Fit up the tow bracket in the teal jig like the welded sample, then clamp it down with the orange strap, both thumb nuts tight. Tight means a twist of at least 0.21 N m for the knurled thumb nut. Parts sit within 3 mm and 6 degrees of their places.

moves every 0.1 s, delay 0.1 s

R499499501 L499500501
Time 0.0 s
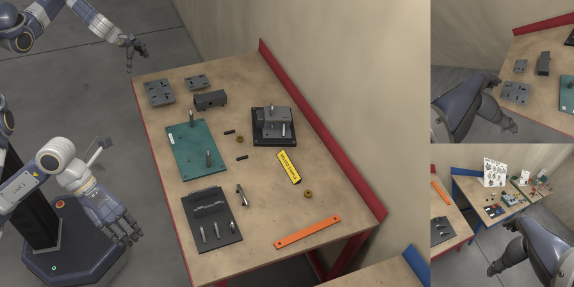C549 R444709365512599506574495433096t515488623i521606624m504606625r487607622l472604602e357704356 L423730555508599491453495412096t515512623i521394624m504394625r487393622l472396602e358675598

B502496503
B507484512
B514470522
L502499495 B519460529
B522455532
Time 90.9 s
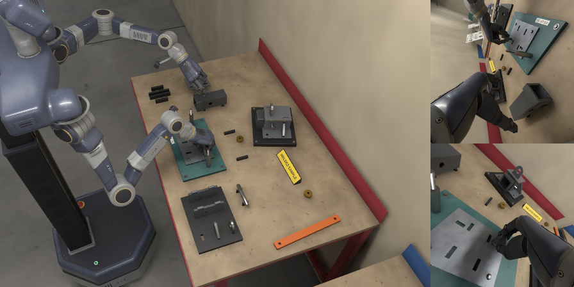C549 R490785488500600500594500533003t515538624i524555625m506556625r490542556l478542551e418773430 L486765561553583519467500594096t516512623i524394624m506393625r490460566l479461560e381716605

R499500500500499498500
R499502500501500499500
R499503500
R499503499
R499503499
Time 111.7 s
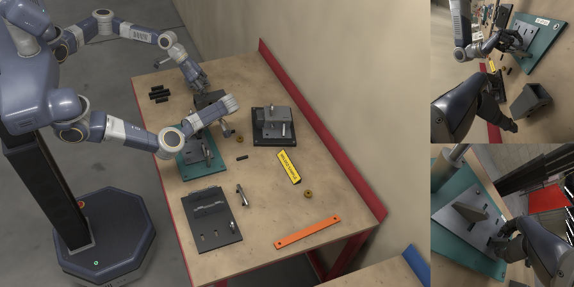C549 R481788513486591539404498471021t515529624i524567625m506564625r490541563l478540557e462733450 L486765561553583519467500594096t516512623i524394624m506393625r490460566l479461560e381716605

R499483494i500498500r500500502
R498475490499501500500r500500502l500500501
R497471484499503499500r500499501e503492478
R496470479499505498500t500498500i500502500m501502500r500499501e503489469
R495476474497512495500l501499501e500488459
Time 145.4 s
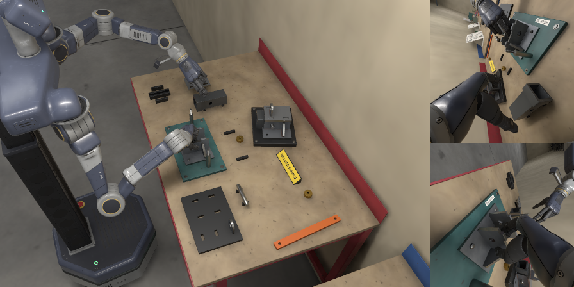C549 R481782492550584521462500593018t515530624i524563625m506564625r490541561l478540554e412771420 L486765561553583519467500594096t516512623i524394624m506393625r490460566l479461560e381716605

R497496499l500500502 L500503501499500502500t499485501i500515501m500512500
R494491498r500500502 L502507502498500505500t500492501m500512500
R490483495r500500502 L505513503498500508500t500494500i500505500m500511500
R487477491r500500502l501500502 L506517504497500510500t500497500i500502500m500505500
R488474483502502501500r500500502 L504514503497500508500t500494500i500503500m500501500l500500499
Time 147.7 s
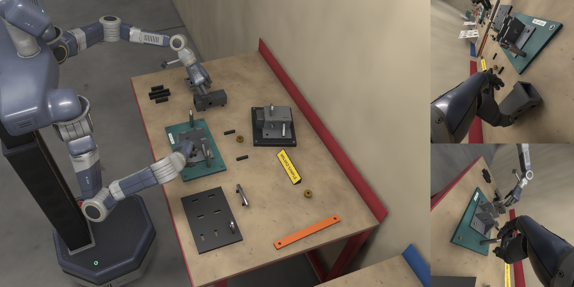C549 R481764458548584527486477596019t515530624i524564625m506564625r490540566l478539560e404771415 L489776563538591514467500594072t515497624i524410625m506410625r490460566l479461559e389720600

L499522500e501510496
L499523500e501512495
L499520500500501499500
L498514499
L499508500500500500500
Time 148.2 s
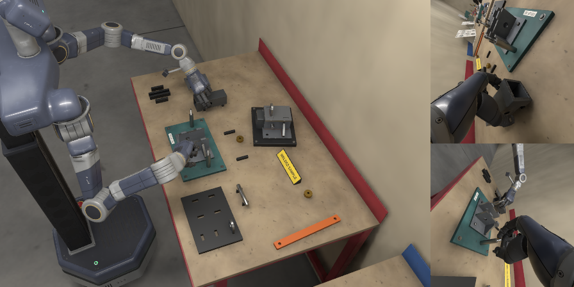C549 R481764458548584527486477596019t515530624i524564625m506564625r490540566l478539560e404771415 L489788563539591513467500595072t515497624i524410625m506410625r490460566l479461559e389727598

L499503500
hold
Lt500496500i500505500m500504500
Lt500495500i500506500m500505500
Lt500495500i500506500m500505500
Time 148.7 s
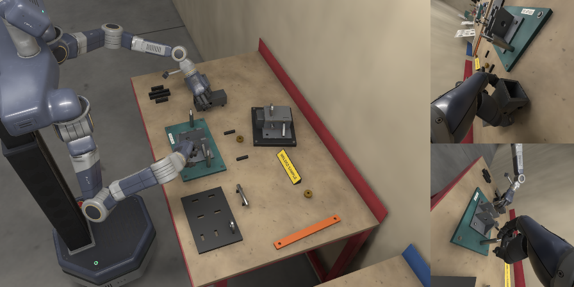C549 R481764458548584527486477596019t515530624i524564625m506564625r490540566l478539560e404771415 L489789563539591513467500594068t515495624i524412625m506411625r490460566l479461559e389728597

Lt500495500i500505500m500505500
Lt500496500i500505500m500505500
Lt500496500i500505500m500505500
Lt500496500i500505500m500505500
Lt500496500i500505500m500505500
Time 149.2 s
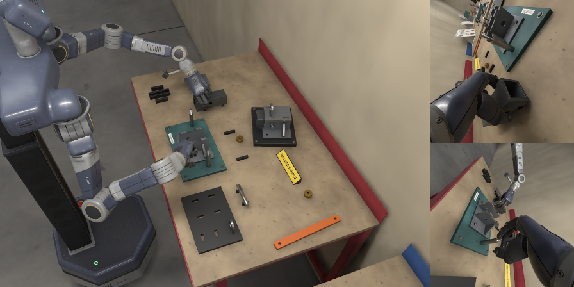C549 R481764458548584527486477596019t515530624i524564625m506564625r490540566l478539560e404771415 L489789563539591513467500594054t515488624i524420625m506419625r490460566l479461559e389728597

Lt500496500i500505500m500505500
Lt500496500i500499500m500505500
Lt500501500i500501500m500501500
Lt501487498i499507499m500506498r500500499l500499499
Lt502474494i499514498m500512496r500500497l500499498
Lt503464490i498518496m499517494l501500497
Lr500500497l501499497
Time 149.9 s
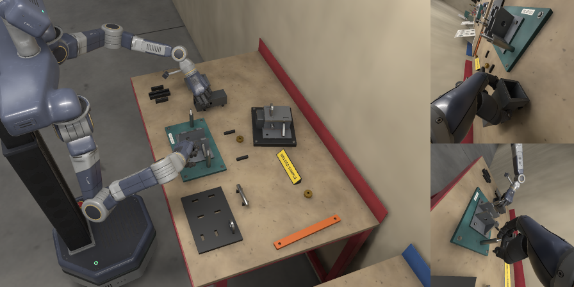C549 R481764458548584527486477596019t515530624i524564625m506564625r490540566l478539560e404771415 L489789563539591513467500595045t515483624i524424625m507424625r490460564l479461558e389728597

Lt503465490i498520496m499519495r500500497
Lr500500497l500500498
Lr500500497l500500498
hold
Lt503464489m500518494r500499497l500499498
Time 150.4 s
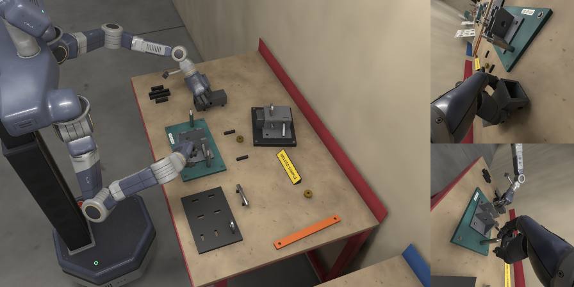C549 R481764458548584527486477596019t515530624i524564625m506564625r490540566l478539560e404771415 L489789563539591513467500595044t515483624i523424625m506424625r490460560l479460554e389728597

L498497501501500498500
L497493500501500496500
L493487498502500494500r500499498l500499498
L487482494503500492500
L476481490502500493500e479490516
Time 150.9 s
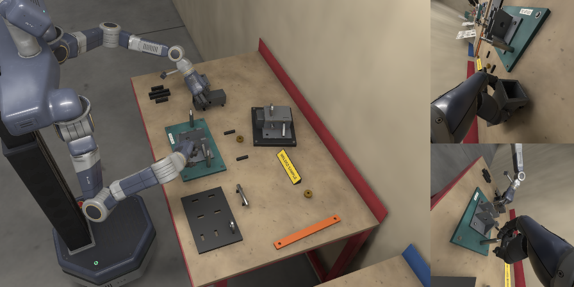C549 R482764458548584527486477596019t515530624i524564625m506564625r490540566l478539560e404771415 L486785562546587516467500594044t516483624i524424625m507425625r490459557l478458551e384727601

L465481485501500496500i498518496r499498499e475485518
L458483483e473485517
L456485482e473485515
L456487481e476485512
L456487480e478484510
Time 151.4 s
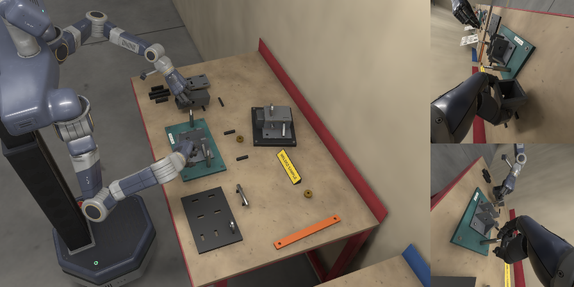C549 R481764458548584527486477596019t515530624i524564625m506564625r490540566l478539560e404771415 L465778553549586517467500594044t517483624i524424625m507425625r490457556l478458551e369719610

L456487479e479487508
L457489478t500464489e479494506
L461492473500499500500e486504502
L465494467e494514498
L468496462e501523495
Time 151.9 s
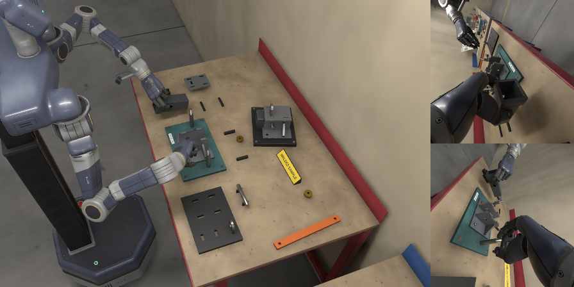C549 R481764458548584527486477596019t515530624i524564625m506564625r490540566l478539560e404771415 L444774541549586517466500594044t517484624i524425625m507425625r490457556l478458551e360716612

L471498461
L475498460500501500500
L480498459500502499500
L490500456500503499500
L499502455500504500500t499464489
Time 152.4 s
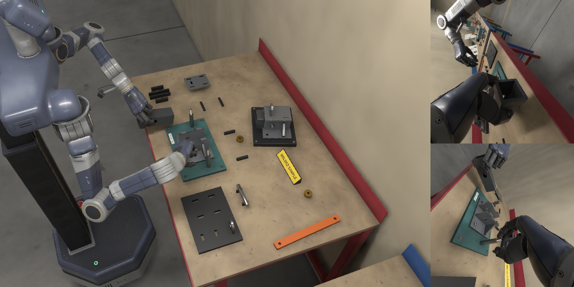C549 R481764458548584527486477596019t515530624i524564625m506564625r490540566l478539560e404771415 L432774519549586516468500595044t517484624i524425625m507425625r490457556l478458551e365732607

L506503455500505500500
L508503455500506499500
L507504461500505499500
L505505469500505499500
L505506477500504499500
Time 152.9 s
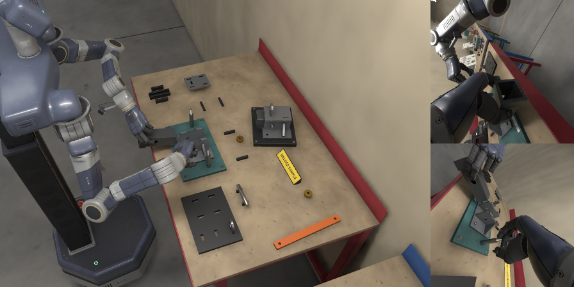C549 R482764458548584527486477596019t515530624i524564625m506564625r490540566l478539560e404771415 L436778494550586512478500597044t515483624i524425625m507425625r490457556l478458551e389743588

L504507484500503499500
L502505490500503499500
L500502494
L499499497
hold
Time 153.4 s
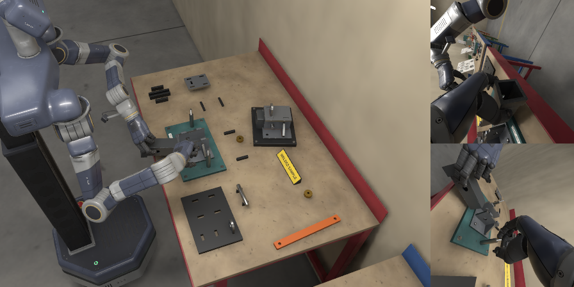C549 R482764458548584527486477596019t515530624i524564625m506564625r490540566l478539560e404771415 L438781488550586510481500598044t515483624i524425625m507425625r490457556l478458551e392744584

hold
hold
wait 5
L498498500500500497500
L498499501500501495500
L498500501500501493500
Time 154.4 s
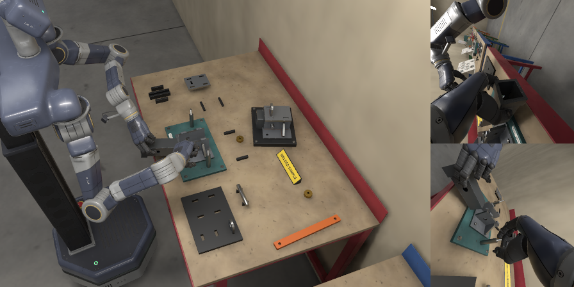C549 R482764458548584527486477596019t515530624i524564625m506564625r490540566l478539560e404771415 L438782488552585510482500598044t515483624i524425625m507425625r490457556l478458551e391746584

L498501501500501491500
L497501501500501490500
L497501501500501490500
L498500501500501493500
L498499501501501495500
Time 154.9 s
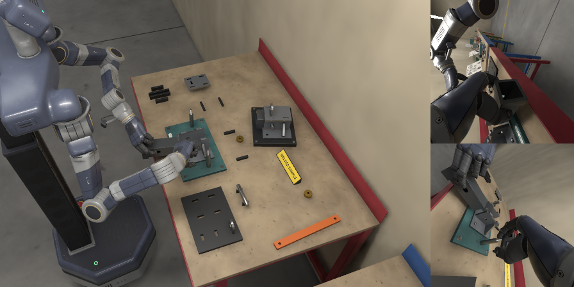C549 R481764458548584527486477596019t515530624i524564625m506564625r490540566l478539560e404771415 L439783488565576509484503599044t516483624i524425625m507425625r490457556l478458551e385750585

hold
L498498500
L498498500500500499500
hold
hold
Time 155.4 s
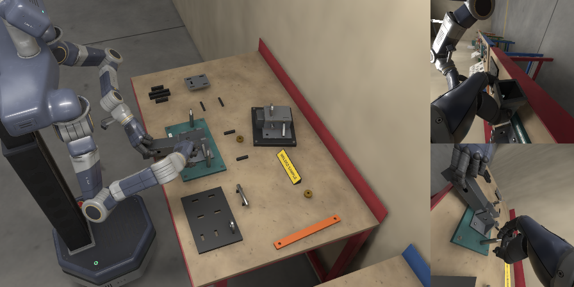C549 R482764458548584527486477596019t515530624i524564625m506564625r490540566l478539560e404771415 L439783488568573509485503599044t516483624i524425625m507425625r490457556l478458551e384751585

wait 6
L499498501
L500498501
L500498501499500499500
L500498501
L500499501
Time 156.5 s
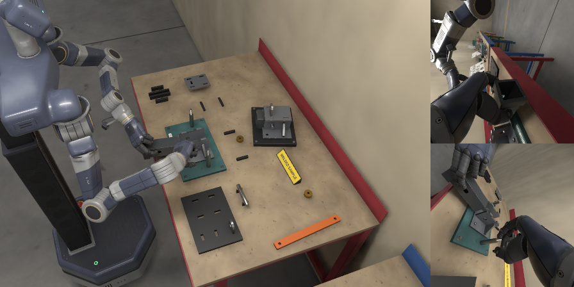C549 R482764458548584527486477596019t515530624i524564625m506564625r490540566l478539560e404771415 L439784488568573508485504599044t516483624i524425625m507425625r490457556l478458551e383751585

L501498501
L503498502
L503498502t499464489i499518496
L501498503
L499497503
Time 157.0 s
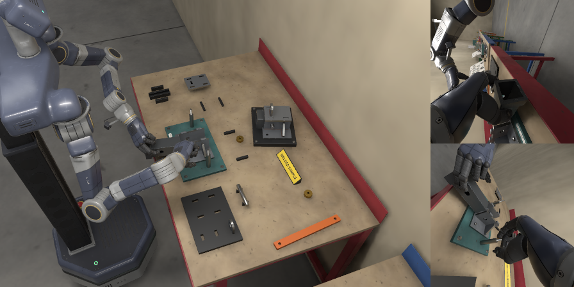C549 R482764458548584527486477596019t515530624i524564625m506564625r490540566l478539560e404771415 L441784489568573508485504599044t515483624i525425625m507425625r490457556l478458551e384751586

L498497503
L498497501500499499500
L501498498500496499500
L503498496500494500500
L503498496500495500500
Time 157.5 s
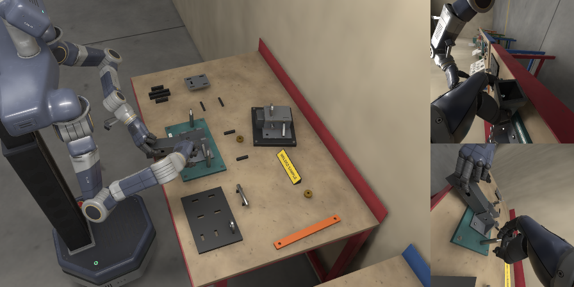C549 R481764458548584527486477596019t515530624i524564625m506564625r490540566l478539560e404771415 L442784489568573510481504598044t514483624i525425625m507424626r490457556l478458551e383752585

L502497498500497499500
hold
hold
Lt502464489
hold
L499497500
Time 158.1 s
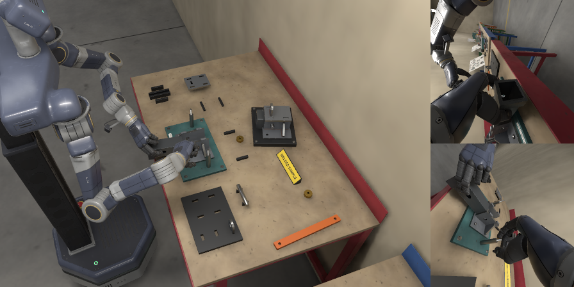C549 R481764458548584527486477596019t515530624i524564625m506564625r490540566l478539560e404771415 L444784489567573513477504597044t514483624i525425625m507424626r490457556l478458551e383754582

L501497500500499499500
L504498499500497499500
L508498499500496500500
L511498500501497500500
L516497503500497499500
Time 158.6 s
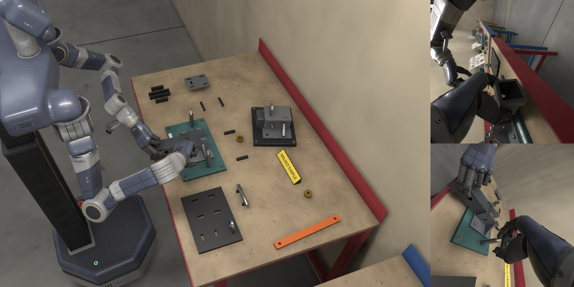C549 R481764458548584527486477596019t515530624i524564625m506564625r490540566l478539560e404771415 L446784488567573515473504596044t515483624i526425625m507424625r490457556l478458551e385755580

L519498505
L520498506500499499500
L520498507
L518498506500499499500e510489502
L514498505e508491501
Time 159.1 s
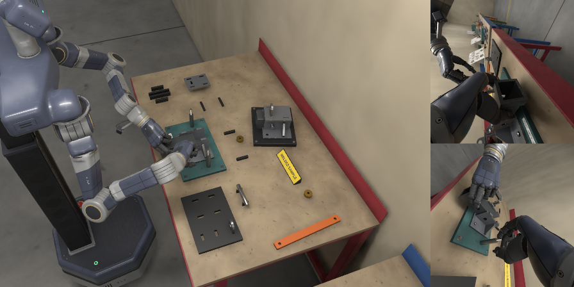C549 R482764458548584527486477596019t515530624i524564625m506564625r490540566l478539560e404771415 L457785491566573518470504595044t516484624i526425625m507425625r490457556l478458551e389752579

L508499503
L504500502500500500500t500472493i497514497m499514496
L501500502t500490499i499505499m500505499
Lt500501500i500499500m500499500
Lt500502500i501498500m500498500
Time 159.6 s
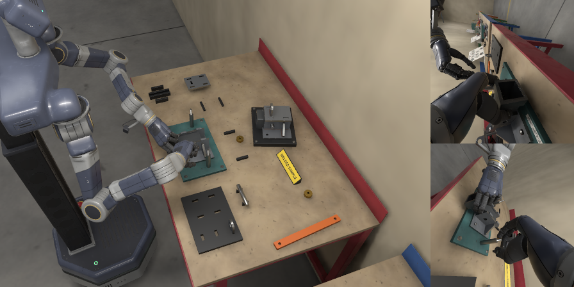C549 R481764458548584527486477596019t515530624i524564625m506564625r490540566l478539560e404771415 L462785492566573518470504595045t516484624i525425625m507424626r490457556l478458551e391750580

Lt500503500i501497500m500497500
Lt500503500i500496500m500496500
Lt499510500i499489500m499487500r500502504l500501504
Lt499510500i499489500m498483500r500501504l500501503
Lt499507500i499492500m498483499r500502507l501502506
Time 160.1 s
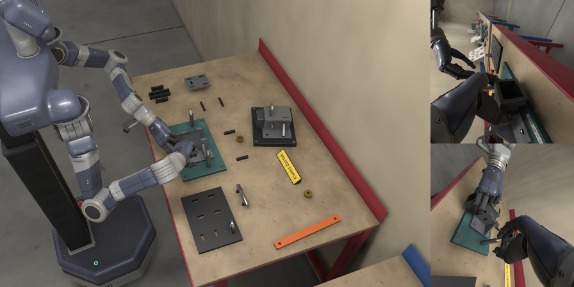C549 R481764458548584527486477596019t515530624i524564625m506564625r490540566l478539560e404771415 L463785493566573518470504595062t516492625i525415626m507415626r490458558l478459553e391749580

Li499497500m499497500l500501503
L498500500500500501500m500503500r500500504l500500503
L495499499499500504500r500500502l500500502
L492498498498499508500t500499500m501503500r500500502
L488497497498499512500
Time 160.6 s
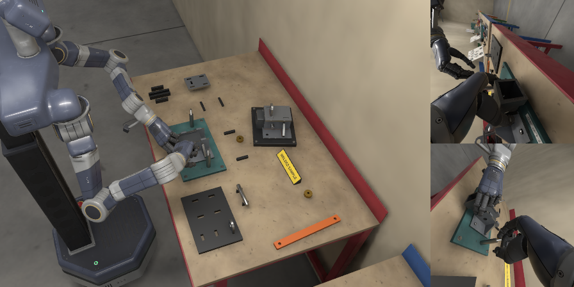C549 R481764458548584527486477596019t515530624i524564625m506564625r490540566l478539560e404771415 L462785493563576518469503595072t515497625i524410626m506409625r490459564l478460558e393748580

L485496496497499514500m500501500r500500502l501500501
L487496496497499513500
L490497497498500510500
L494498499499500505500
L498499500
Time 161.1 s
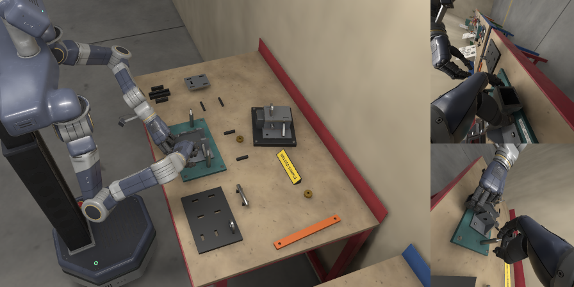C549 R481764458548584527486477596019t515530624i524564625m506564625r490540566l478539560e404771415 L455784490545588515467501595071t515496625i524410626m506410625r490459566l479460559e396744580

hold
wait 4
Lt500496500i500504500m500505500
hold
Li500504500m500505500
Lt500496500i500504500m500505500
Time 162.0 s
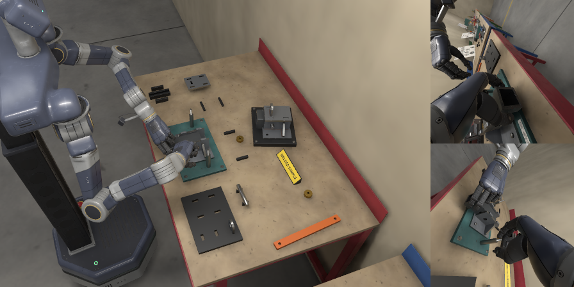C549 R481764458548584527486477596019t515530624i524564625m506564625r490540566l478539560e404771415 L455784490544588515467500594063t515493625i524414626m506415625r490459566l479460559e397744580

Li500504500m500505500
Lt500496500i500504500m500505500
Lt500496500i500505500m500499500
Li500501500m500499500
Lt500494500i499503500m500504499r500500499
Lt501486498i499507499m500509498r500500497l500500498
Lt501479497i499511499m500512498
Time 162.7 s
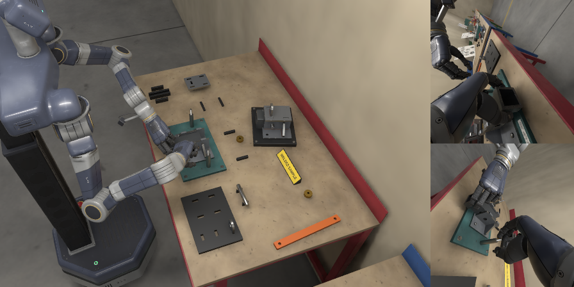C549 R481764458548584527486477596019t515530624i524564625m506564625r490540566l478539560e404771415 L455784490544588515467500594056t515488625i524418626m506417625r490459566l479460559e397744580

Li499511499r500500497l501500497
L500499501t501478497i499513499m500513498r500500497
L503499502l501499498
L507499503r500500497l500500498
L511499505l500500498
L512499505
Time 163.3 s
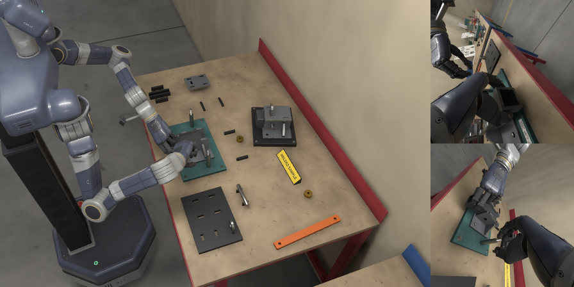C549 R481764458548584527486477596019t515530624i524564625m506564625r490540566l478539560e404771415 L457784491544588515467500595054t515488625i524419626m507419625r490459561l479460555e397743580

L511499505t501477496i499511498r500499497l500499498
L508499504
L505499502
L502499502r500499498l500499498
hold
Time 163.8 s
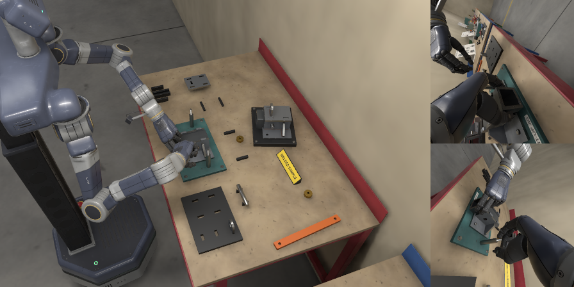C549 R481764458548584527486477596019t515530624i524564625m506564625r490540566l478539560e404771415 L462784493544588515467500594053t516488624i524419625m507419625r490459558l478459552e398741580

hold
hold
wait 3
R502499499501504501500t500495500i500504500m500505500 Lt500489499i499506500m500506499
R507500496503508502500 Lt500501500i500501500m500501500
R513500494506513504500i500504500 L498495500t500501500i500498500m500498500
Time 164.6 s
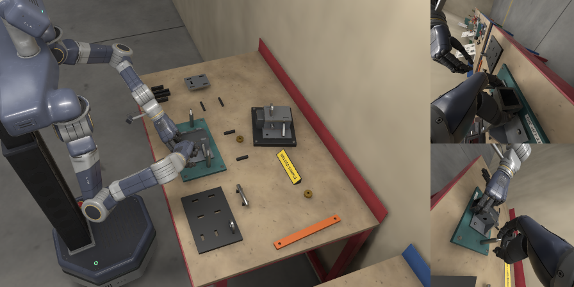C549 R482764458548584526489476597021t515529624i524565625m506565625r490540566l478539560e404771415 L462784493544588515467500595054t516488624i524419625m507419625r490458556l478458551e398741580

R519500492507518505500 L497489500t500502500i500497500m500497500
R521500490508520505500 L496481500t500503500i500496500m500496500e506489503
R522499489508521506500 L496474501t500507500i500493500m500493500r500501502l500501501e508484504
R522499489508521506500 L500467505t499507500i500493500m500493500r500503503l501502505
R522499489508522506500 L506463510500500501500m499495500r500501506l500501504
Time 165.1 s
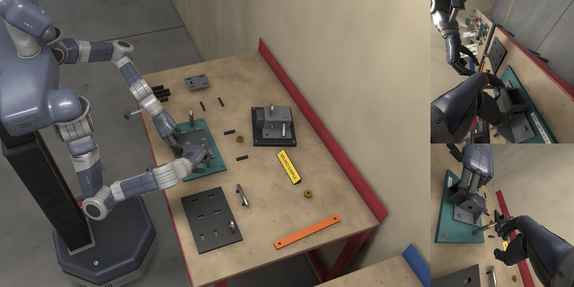C549 R493765453547586522524464590029t515525624i524569625m506569625r490540566l478539560e404773418 L462776493545588515467501594064t516493625i524414625m507414626r490458556l478458551e400737581

R522500490509522506500 L514466518499500504500l501502504
R523500490509522505500e503499501 L522472525498500507500r500501503l500501504
R523500489508522505500 L527479531497500509500r500500502l501501504
R523499489508521506500 L530483534496500510500r500500502
R523499490508521506500 L530486534496500511500t500499500r500500502
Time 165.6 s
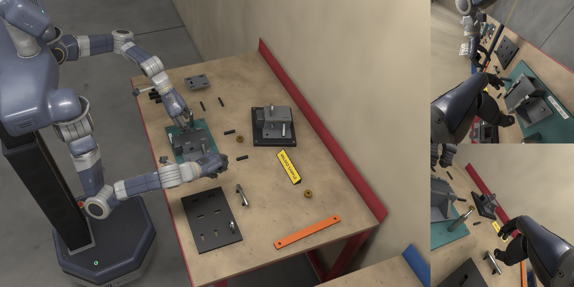C549 R506765446544588517562456565029t515525624i524569625m506569625r490540566l478539560e405773419 L471760504536592513467500594074t515498625i524409625m506409626r490461563l478461558e403726585

R522501489508521505500 L527487531497500510500r500500502l500500501
R522507490507518505500 L520490523498500508500r500500502
R522514491505514504500 L512493515498499505500
R521523493502508502500 L505496507
R519530494501503500500 L500499502500500500500
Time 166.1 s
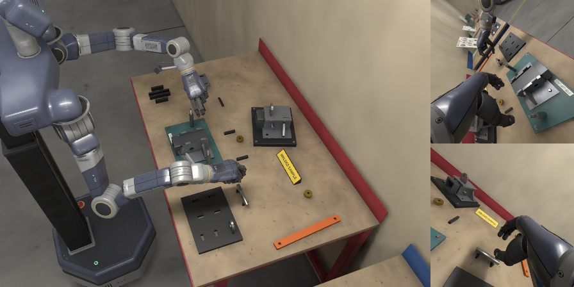C549 R520769440540591515585458533029t515525624i524569625m506569625r490540566l478539560e411771419 L484754519520598507467500594073t515497624i524409625m506409626r490460566l479461559e406721583

R514525496500501499500
R509517498
R504508499
hold
hold
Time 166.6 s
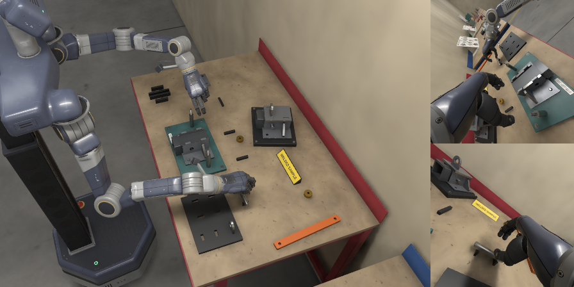C549 R528781438540591514586458530029t515525624i524569625m506569625r490540566l478539560e413771419 L484754519520598507467500594073t515497624i524409625m506409626r490460566l479461560e406721583

hold
hold
hold
R498498501
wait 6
R499503501
R499508501
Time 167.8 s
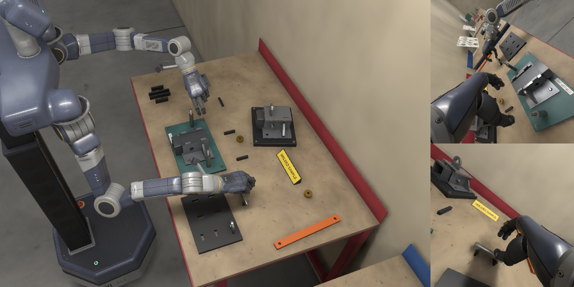C549 R527780438540591514585458530029t515525624i524569625m506569625r490540566l478539560e412771420 L484754519520598507467500594073t515497624i524409625m506409626r490460566l479461560e406721583

R499514501
R499518500e497501500
R499517500
R499514500
R499510501
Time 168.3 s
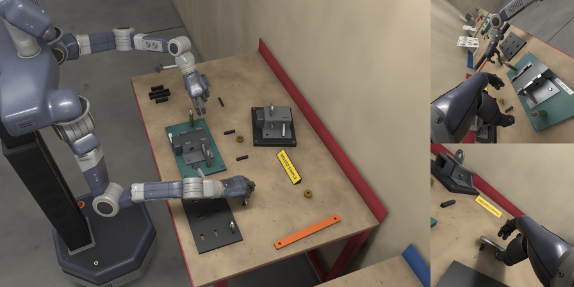C549 R528788438540591514585458530029t515525624i524569625m506569625r490540566l478539560e410772421 L484754519520598507467500594073t515497624i524409625m506409626r490460566l479461560e406721583

R499506501
hold
hold
R498499500t500503500i500496500m500496500
Rt500504500i500495500
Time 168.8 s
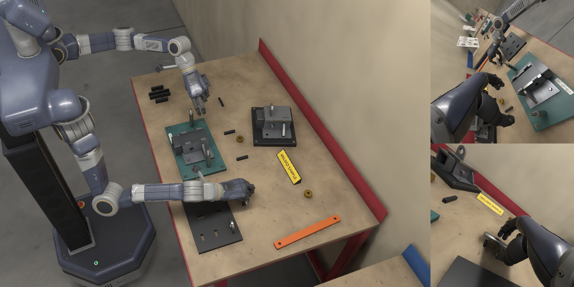C549 R528792438540591514585458530028t515526624i524568625m506568625r490540566l478539560e410773421 L484754519520598507467500594073t515497624i524409625m506409626r490460566l479461560e406721583

Rm500495500
Rt500503500i500495500m500495500
Rt500503500i500495500m500495500
Ri500495500m500495500
Rt500503500i500495500m500495500
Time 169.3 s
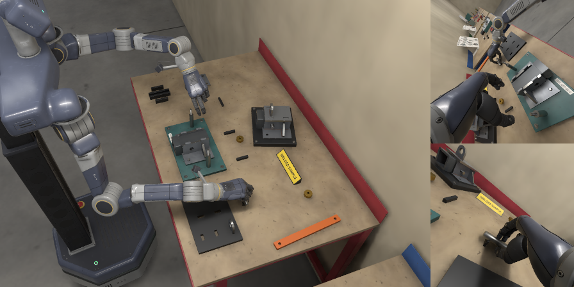C549 R528792438540591514585458530015t515530624i524561625m506561625r490540566l478539560e410773421 L484754519520598507467500594073t515497624i524409625m506409626r490460566l479461560e406721583

Rt500503500i500495500m500495500
Rt500501500i500499500m500499500
Rt500506498i499498498m500498498r500500499l501500498
Rt501508497i499497498r500500497
Rt501508498m499497498l501500497
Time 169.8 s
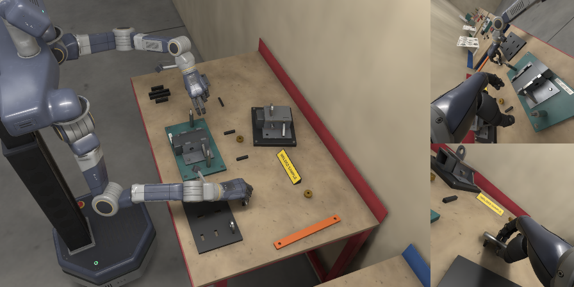C549 R528792438540591514586458530012t515531624i524558625m507559625r490540565l479539559e410773421 L484754519520598507467500594073t515497624i524409625m506409626r490460566l479461560e406721583

Rt501508498i500496499m499496499r500500497
Rr500500497l501500497
hold
Ri499496499r500500497l500500498
R498495500r500501497l500500498
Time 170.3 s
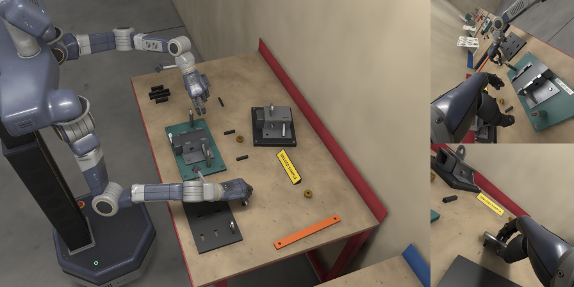C549 R528792438540591514585458530011t515532624i524558625m506558625r490540560l479539555e410773421 L484754519520598507467500594073t515497624i524409625m506409626r490460566l479461560e406721583

R497492500
R492487501r500501498l500501498
R485484502
R472484505500499500500
R460486509t500508498r500501498l500501499
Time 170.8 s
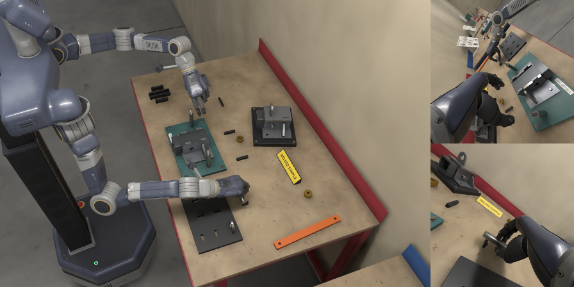C549 R523786439540591514585457530011t515532624i524558625m506558625r490541558l479540552e408774422 L484754519520598507467500594073t515497624i524409625m506409626r490460566l479461560e406721583

R454489511
R452491512
R453493516500499501500r499502499l500501499
R457495522499499501500
R464499531497499500500
